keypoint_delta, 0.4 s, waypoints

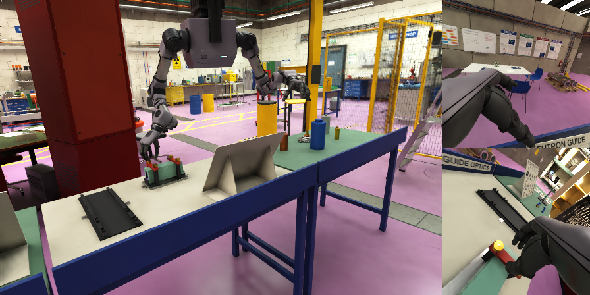R -379 414 1292, 0 100 0, -64 0 -77, 36, tips 15 21 125, 23 72 125, 5 72 126, -11 40 66, -27 38 59. L 353 142 1320, -43 66 -61, -65 24 72, 96, tips 15 12 123, 26 -105 124, 5 -106 125, -16 -106 122, -40 -102 103. Base. Camera 569, -1 28 96, 100 4 0

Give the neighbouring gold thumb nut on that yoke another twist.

R486502517471500512534499486t500500500i500500500m500500500r500500499l500500500 L500501500501499499500497499t500500500i500500500m500500500l500500500 B500501500
